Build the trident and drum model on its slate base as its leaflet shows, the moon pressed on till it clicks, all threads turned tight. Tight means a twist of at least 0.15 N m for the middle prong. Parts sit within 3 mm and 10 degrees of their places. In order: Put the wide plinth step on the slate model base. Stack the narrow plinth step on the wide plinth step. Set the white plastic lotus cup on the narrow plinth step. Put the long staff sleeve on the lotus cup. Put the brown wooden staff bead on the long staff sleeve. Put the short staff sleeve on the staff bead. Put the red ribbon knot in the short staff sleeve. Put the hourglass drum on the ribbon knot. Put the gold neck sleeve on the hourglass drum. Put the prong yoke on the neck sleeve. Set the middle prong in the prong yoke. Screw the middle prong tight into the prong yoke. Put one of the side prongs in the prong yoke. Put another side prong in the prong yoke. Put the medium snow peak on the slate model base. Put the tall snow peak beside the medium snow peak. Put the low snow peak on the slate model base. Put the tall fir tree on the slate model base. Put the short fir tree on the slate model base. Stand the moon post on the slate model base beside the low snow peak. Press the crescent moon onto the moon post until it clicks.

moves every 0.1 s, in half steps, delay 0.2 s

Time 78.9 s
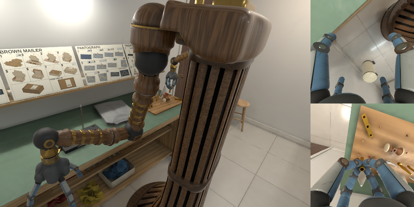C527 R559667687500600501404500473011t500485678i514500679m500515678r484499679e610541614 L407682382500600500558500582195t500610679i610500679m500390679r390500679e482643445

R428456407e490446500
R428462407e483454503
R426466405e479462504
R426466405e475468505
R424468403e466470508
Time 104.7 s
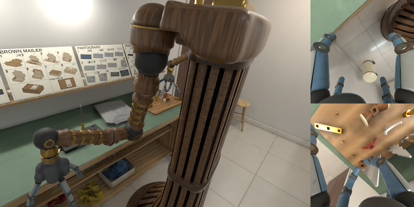C527 R553676693500600500422500562195t500351654i521500680m500640661r479500681e599554616 L407682382500600500558500582195t500610679i610500679m500390679r390500679e482643445

R447454403e515438495
R443464400e505446497
R441468400e494456501
R438472397e492464501
R435472401e481468505
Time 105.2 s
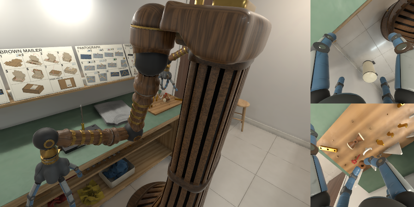C527 R540663668500600501421500562195t500351653i521500680m500640661r479500681e607532615 L407682382500600500558500582195t500610679i610500679m500390679r390500679e482643445

R433472400e472470507
R431472402e466470508
R432472404e460472509
R430472404e455478510
R430470406e449480511
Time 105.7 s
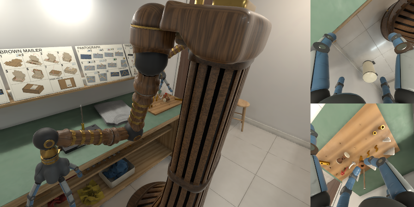C527 R522656641500600501421500562195t500350653i521500680m500640661r479500681e601521616 L407682382500600500558500582195t500610679i610500679m500390679r390500679e482643445

R430472406e449482511
R430472408e441490511
R430472408e437492511
R430472408e433492510
R430472408e427496509
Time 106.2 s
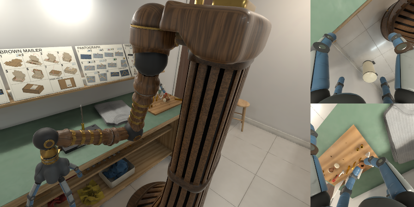C527 R503648616500600500421500562195t500350653i521500680m500640661r479500681e588515618 L407682382500600500558500582195t500610679i610500679m500390679r390500679e482643445

R428472407e422494506
R428472405e418496503
R428470407e416500501
R430470408e413500498
R430472408e408500493
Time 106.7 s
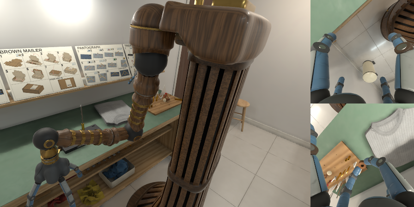C527 R485642594500600500421500562195t500350653i521500680m500640661r479500681e568512620 L407682382500600500558500582195t500610679i610500679m500390679r390500679e482643446

R428472407e405500488
R427472409e405502485
R427472409e404504480
R429472410e405504474
R429472410e404504468
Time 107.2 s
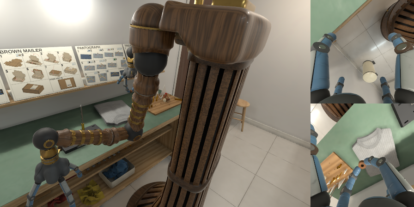C527 R464633567500600500421500562195t500350653i521500680m500640661r479500681e542512617 L407682382500600500558500582195t500610679i610500679m500390679r390500679e483643446

R429472410e405506464
R427472409e404506458
R429474410498500502500e411504455
R429474410e410504447
R429474410e413506443
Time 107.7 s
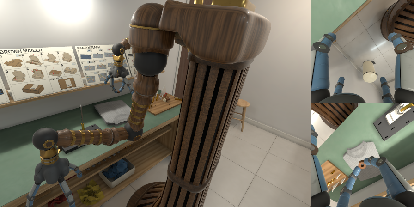C527 R444626542500600500421500562195t500350653i521500680m500640661r479500681e516512607 L407682381500600500558500582195t500610679i610500679m500390679r390500679e483643446

R429476410e416510440
R429476410e418512436
R430478408e419514430
R429482410e424514427
R431484410e429516424
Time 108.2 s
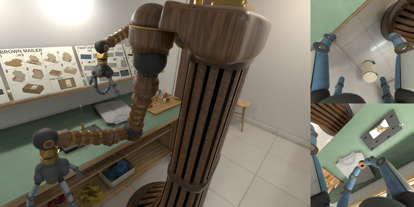C527 R424620517501600499422501562195t500350653i521500680m500640661r479500681e493513591 L407682381500600500558500582195t500610679i610500679m500390679r390500679e483643446

R433488412e433516421
R438496419e441520424
R448502431e452520432
R463506448
R476506465
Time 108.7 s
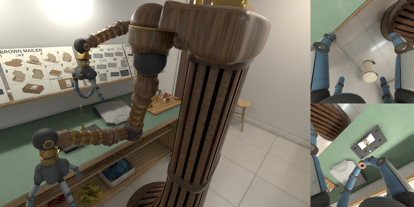C527 R405617493501600499422501562195t500350653i521500680m500640661r479500681e474517569 L407683381500600500558500582195t500610679i610500679m500390679r390500679e483643446

R487504483
R497502493
hold
hold
R502498500
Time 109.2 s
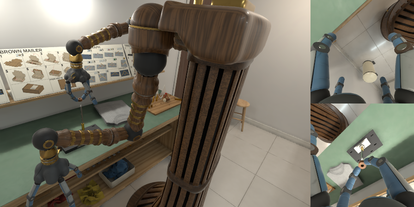C527 R399619486500600499422501562195t500350653i521500680m500640661r479500681e468520560 L407682381500600500558500582195t500610679i610500679m500390679r390500679e483643446

hold
hold
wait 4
R504504501
R506512501
R506522503502500500500
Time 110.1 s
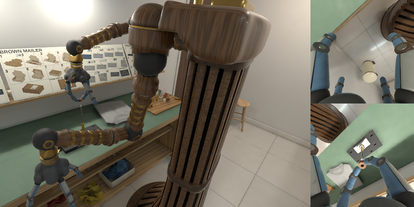C527 R399619486500600499421500562195t500350653i521500680m500640661r479500681e468520560 L407682381500600500558500582195t500610679i610500679m500390679r390500679e483643446

R506526503
R504526501
R504526501e495516495
R504526501e497512495
R504528501
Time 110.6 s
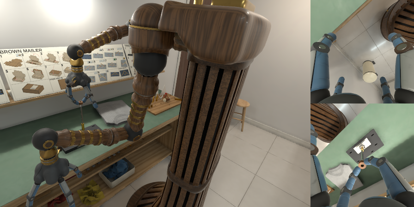C527 R400625487500600500421500562195t500350653i521500680m500640661r479500681e467524560 L407683381500600500558500582195t500610679i610500679m500390679r390500679e483643446

R504542501
R504556501
R504570501e492546490
R502574502e492546488
R504574501e494548489
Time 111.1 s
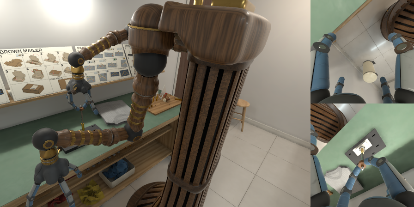C527 R400636486500600500421500562195t500350653i521500680m500640661r479500681e466530559 L407682381500600500558500582195t500610679i610500679m500390679r390500679e482643446

R504570501e496544489
R504554501 Le498500498
R504538501
R504522501
R502506500
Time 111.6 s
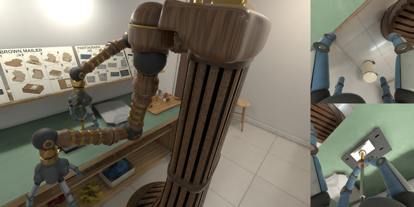C527 R400655487500600500421500562195t500350653i521500680m500640661r480500680e464541556 L407682381500600500558500582195t500610679i610500679m500390679r390500679e483642446

hold
hold
hold
hold
hold
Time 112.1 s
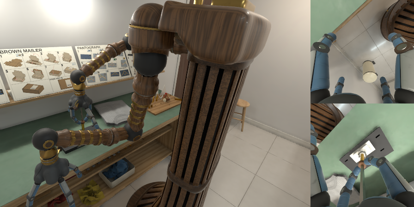C527 R400658487500600500421500562195t500350653i521500680m500640661r480500680e464543556 L407683381500600500558500582195t500610679i610500679m500390679r390500679e483643446

hold
R504500501
R506500503
R508500503
Ri498500500r503500500
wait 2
Ri501500500r498500500
Ri502500500
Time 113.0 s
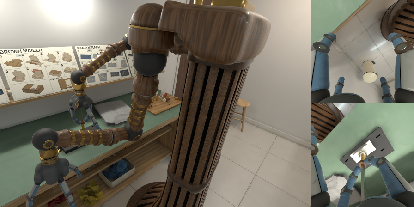C527 R400659487500600500421500562195t500350653i522500681m500640661r481500681e465544556 L407683381500600500558500582195t500610679i610500679m500390679r390500679e483643446

Ri502500500
Ri502500500r498500500
Rr498500500
Rr497500500
Ri502500500
Ri502500500r498500500
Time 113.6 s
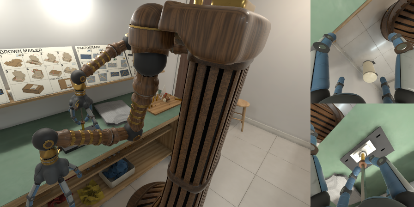C527 R400659487500600500421500562195t500350653i525500681m500640661r478500681e465544556 L407683381500600500558500582195t500610679i610500679m500390679r390500679e483643446

Ri502500500r498500500
Ri502500500r498500500
Ri502500500r498500500
Ri502500500r498500500
Ri502500500r498500500
Ri502500500r498500500
Rr498500500
Rr498500500
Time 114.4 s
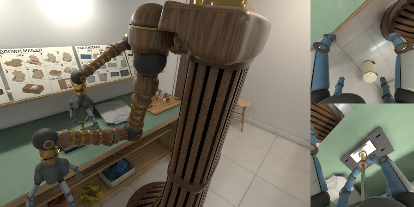C527 R400659487500600500421500562195t500350653i529500681m500640661r473500681e465544556 L407683381500600500558500582195t500610679i610500679m500390679r390500679e483643446

hold
Ri500500499r500500499
R502490500
R502480500i499500499
R504458501i499500499r501500499e501472504
R504436501i498500499e502458509 Le498500498
R502418500e504452509
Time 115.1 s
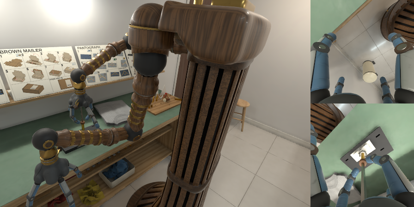C527 R400656487500600500421500562195t500350653i529500680m500640661r472500680e465543557 L407683381500600500558500582195t500610679i610500679m500390679r390500679e483643446

R502412500i499500499e506456509 Le499508496
R502408500e507450507
R502416500
R504438499
R502458498
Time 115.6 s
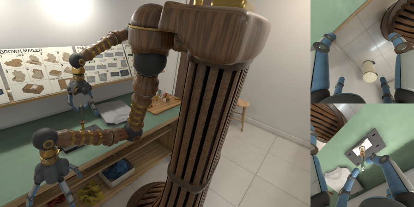C527 R400634487499600500421499562195t500350653i527500679m500640661r473500679e466528560 L407683381500600500558500582195t500610679i610500679m500390679r390500679e483643446

R502480500
hold
hold
hold
Rt500506506i498500500m500498501r502500500
Rt500509508m500495504
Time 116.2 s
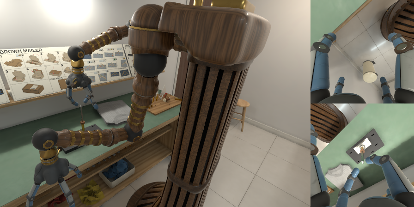C527 R400626487500600500421500562195t500350653i527500679m500640661r473500679e467524561 L407683381500600500558500582195t500610679i610500679m500390679r390500679e482644445

R504498501t500508507i498500500m500495504r502500500
Rt500507506i498500500m500495504r502500500
Rt500507505i498500500m500495503r502500500
Rt500507505i498500500m500495503r503500500
Rt500508506i498500500m500495504
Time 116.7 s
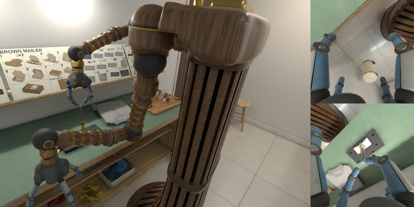C527 R400626487500600500421500562195t500361663i525500679m500634665r475500679e467524561 L407682381500600500558500582195t500610679i610500679m500390679r390500679e482644445

Rt500508505m500494503
Rt500509505m500494503
Rt500509505m500494503
Rt500509505m500494503
Rt500510505m500494503
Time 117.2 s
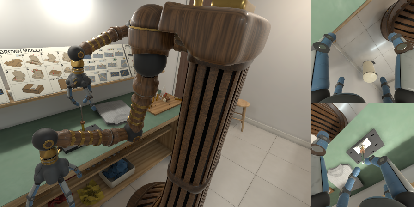C527 R400626487500600500421500562195t500373671i523500679m500626670r478500679e467524561 L407683381500600500558500582195t500610679i610500679m500390679r390500679e482644445

R504498501t500527510m500485507
R507498505t500527509m500485506
R512500510t500527507m500485506
R521500520500498500500t500528504m500485505e511492518
R531500530t500528502m500485504
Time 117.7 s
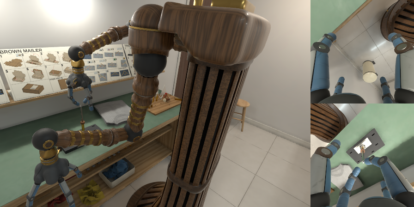C527 R401626488500600500421500562184t500406684i523500679m500609678r478500679e468524561 L407683381500600500558500582195t500610679i610500679m500390679r390500679e482644445

R543500544500498500500t500528500m500485504
R555504557500496500500t500528497m500485503
R562508570500492500500t500526496m500485502e548490568
R569512578498490500500t500523496m500484502e554486569
R573514581498490498500t500520495m500485501
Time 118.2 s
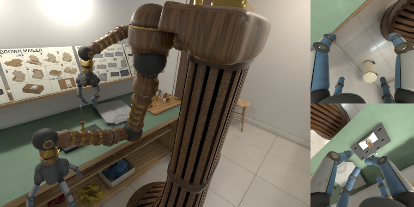C527 R411627499499600500420499559116t500451685i523500679m500587684r478500679e474522572 L407683381500600500558500582195t500610679i610500679m500390679r390500679e483643446

R573516581500490498500t500516496m500485500
R571518578500488498500t500509497m500485500e562498562
R571520578500488498500m500486499e564498559
R573522581500488500500m500487500e571498558
R573524581500488500500m500488499e575500557
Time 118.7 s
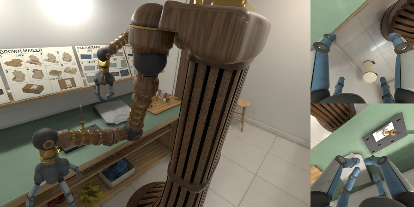C527 R430632521500600500414500550067t500477679i523500679m500564685r478500679e491519591 L407682381500600500558500582195t500610679i610500679m500390679r390500679e482643445

R571522580500488498500m500489499e571500548
R571524580500488498500m500489499e575500546
R569524578500486500500m500490499e578500543
R571524578500486500500m500490499e578502539
R569524578502486498500m500490499e579502537
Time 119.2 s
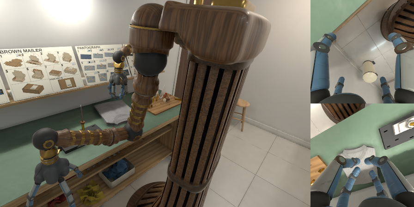C527 R448639543499600499408500540048t500478679i523500679m500546683r478500679e512518606 L407682381500600500558500582195t500610679i610500679m500390679r390500679e482643445

R569526578502488498500m500490498e576502530
R569526578500488500500m500489498e577500524
R569526578500486500500m500489497e579498523
R569526578500486500500m500490497e576500518
R569526576500488500500m500494498e578502516
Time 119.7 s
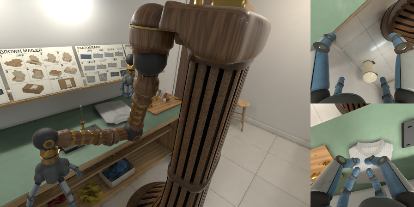C527 R467646565500600500404500527033t500478679i523500679m500530681r478500679e534517616 L407682382500600500558500582195t500610679i610500679m500390679r390500679e482643445

R567528577502488500500e571502511
R567530577502486498500e566504508
R567532575500486498500e568512506
R565534575500488500500e590538510
R566540573502488500500e586544508
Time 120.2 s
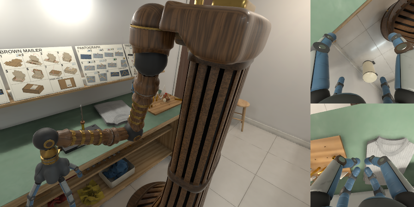C527 R485654587500600500401500514025t500478679i523500679m500523679r478500679e556517620 L407682382500600500558500582195t500610679i610500679m500390679r390500679e483643445

R564546571502488500500e569538503
R556552561502490500500e567556500
R549556556502490500500e564568497
R537556541502492500500e554576496 Le500502500
R526550527e538566495
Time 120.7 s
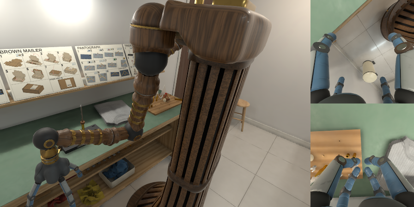C527 R501667606500600499400500503025t500478679i523500679m500523679r478500679e578528621 L407682382500600500558500582195t500610679i610500679m500390679r390500679e483643446

R516538513502498500500e515544497
R508526503
R502512500
hold
hold
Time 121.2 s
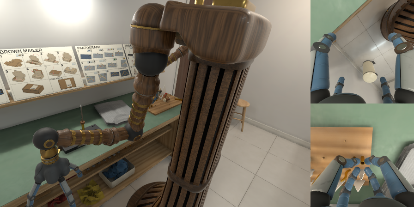C527 R507679613500600500400500500025t500478679i523500679m500523679r478500679e587542620 L407682382500600500558500582195t500610679i610500679m500390679r390500679e482643445

hold
R500498498
hold
R500498498
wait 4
R499498496
hold
R499498496
hold
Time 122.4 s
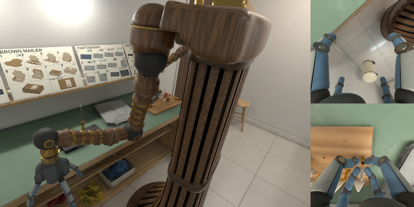C527 R507679613500600500400500500025t500478679i523500679m500523679r478500679e587542620 L407682382500600500558500582195t500610679i610500679m500390679r390500679e482643445

hold
R501504496t500498500i501500500m500501500r499500500
R501512496
R501520496t500499500e503536496
R501524496r499500500e514552492
R501520496e514544492
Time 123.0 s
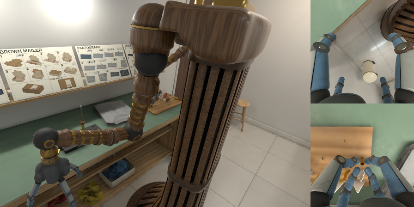C527 R506680612500600500400500500027t500476679i523500679m500523679r477500679e587544620 L407682382500600500558500582195t500610679i610500679m500390679r390500679e482643445

R500512498
hold
R501500496
hold
hold
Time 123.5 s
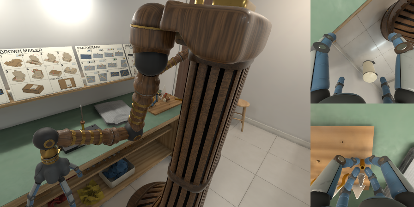C527 R506685612500600500400500500028t500476679i524500679m500524679r476500679e589552619 L407682382500600500558500582195t500610679i610500679m500390679r390500679e482643445

R500498498t500502500i497500500m500497500r503500500
Rt500505500i495500500m500495500r505500500
Ri495500500m500495500r506500500
Rt500505500i494500500m500495500r506500500
Rt500505500i494500500m500495500r506500500
Rt500505500i494500500m500495500r506500500
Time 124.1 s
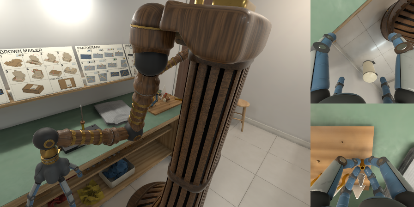C527 R506685612500600500400500500020t500480679i520500679m500520679r480500679e590552619 L407682382500600500558500582195t500610679i610500679m500390679r390500679e483643445

Rt500505500i496500499m500494499r502500499
Rt500502498i494500497m500495497r506500496
Rt500506495i488500492m500488492r513500492
Rt500511493i482500489m500482489r519500489
Ri482500489r519500489
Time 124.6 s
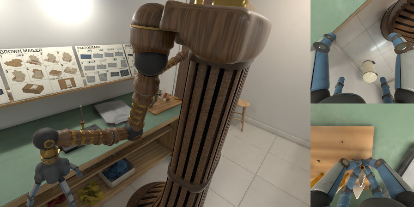C527 R506685612500600500400500500012t500485680i516500680m500516680r484500680e590552619 L407682382500600500558500582195t500610679i610500679m500390679r390500679e483643445

Rt500511494
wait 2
R500490498
R501480496
R496462491
R489444484
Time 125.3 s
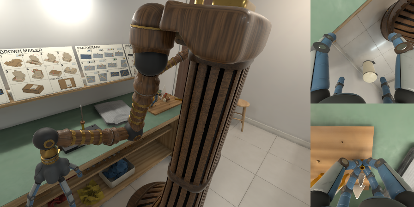C527 R506685612500600500400500500010t500485678i515500679m500515678r485500679e590551619 L407682382500600500558500582195t500610679i610500679m500390679r390500679e482643445

R475430469
R462428452e466458510
R450432440e451466511 Le500500500
R442438430e441478509
R438446428
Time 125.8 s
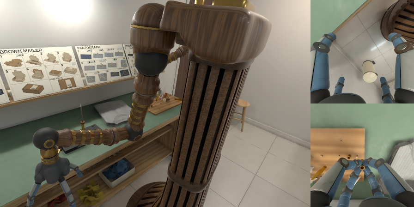C527 R501670606499600500400499500010t500485678i515500679m500515678r485500679e588542620 L407682382500600500558500582195t500610679i610500679m500390679r390500679e482644445

R438452426
R437454423
R437456421e418494503
R436458419e409492499
R435458421e409496495
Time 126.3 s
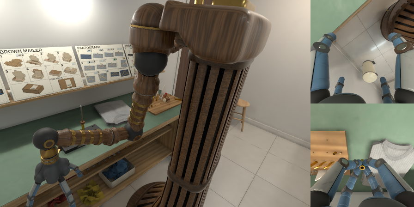C527 R485655587499600501400499500010t500485678i515500679m500515678r485500679e571539622 L407682382500600500558500582195t500610679i610500679m500390679r390500679e483643446

R435458421e408498493
R435460421e405500487
R435460421e405500485
R435460423e406500479
R435462423e405496472
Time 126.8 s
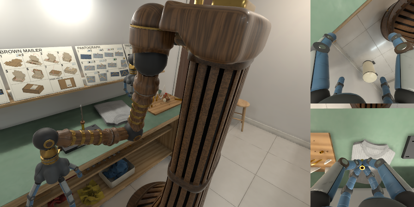C527 R467644566500600501400500500010t500485678i515500679m500515678r485500679e547537621 L407682382500600500558500582195t500610679i610500679m500390679r390500679e483643445

R435462421e406496468
R435462421e409494465
R435462421e408494459
R437462421500498500500e411494455
R435462423e417494454
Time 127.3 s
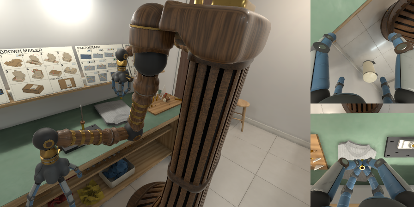C527 R449634544500600500400500500010t500485678i515500679m500515678r485500679e521535613 L407682382500600500558500582195t500610679i610500679m500390679r390500679e483643446

R435464423e418494448
R435464421e421492445
R435466421e423494441
R435468421e425494435
R435470421e427498432
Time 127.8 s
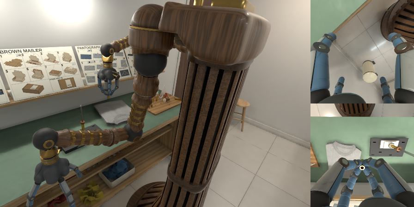C527 R432625525500600501400500499010t500485678i515500679m500515678r485500679e498532599 L407682381500600500558500582195t500610679i610500679m500390679r390500679e482644445

R435472421e433498431
R437476423e440498430
R439482424e442502426 Le498506498
R445486433e450506432
R455494445e462504442
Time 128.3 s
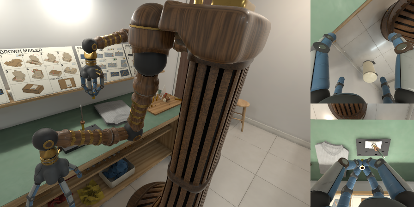C527 R412617501501600500400501499010t500485678i515500679m500515678r485500679e478531579 L407683381500600500558500582195t500610679i610500679m500390679r390500679e483643445

R469502460e471508456 Le498504500
R480502474e483506470
R490500486 Le500496500
R499502496
R500496498
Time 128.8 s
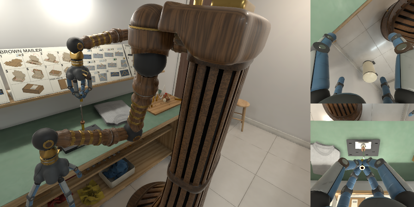C527 R400616487501600501400501499010t500485678i515500679m500515678r485500679e469531564 L407682381500600500558500582195t500610679i610500679m500390679r390500679e482644446

hold
hold
Rt500512493
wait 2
R506498503
hold
